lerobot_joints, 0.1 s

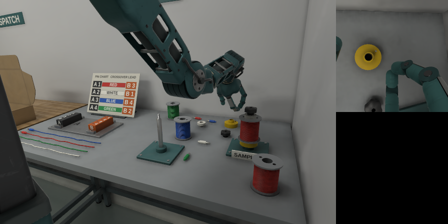R joints -2 35 65 34 -64 90, 704 51 102, 51 -14 -85, -26 -97 0, 50, tips 0 -84 152, 7 4 151, -7 4 151. Torso joints 730. Base. Camera -104 -329 377, 68 66 -31, 68 -73 -6
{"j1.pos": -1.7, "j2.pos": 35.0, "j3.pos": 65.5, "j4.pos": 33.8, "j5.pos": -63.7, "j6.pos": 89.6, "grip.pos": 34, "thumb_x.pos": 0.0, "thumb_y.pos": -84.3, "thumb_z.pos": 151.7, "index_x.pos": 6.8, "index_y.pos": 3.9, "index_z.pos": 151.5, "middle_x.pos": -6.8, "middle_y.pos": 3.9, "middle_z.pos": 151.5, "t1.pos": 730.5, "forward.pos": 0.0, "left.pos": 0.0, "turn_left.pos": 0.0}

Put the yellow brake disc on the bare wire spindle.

{"j1.pos": -1.7, "j2.pos": 35.2, "j3.pos": 66.7, "j4.pos": 33.4, "j5.pos": -64.9, "j6.pos": 90.5, "grip.pos": 24, "thumb_x.pos": 0.0, "thumb_y.pos": -84.4, "thumb_z.pos": 151.6, "index_x.pos": 4.1, "index_y.pos": 2.2, "index_z.pos": 150.1, "middle_x.pos": -4.1, "middle_y.pos": 2.2, "middle_z.pos": 150.1, "t1.pos": 703.2, "forward.pos": 0.0, "left.pos": 0.0, "turn_left.pos": 0.0}
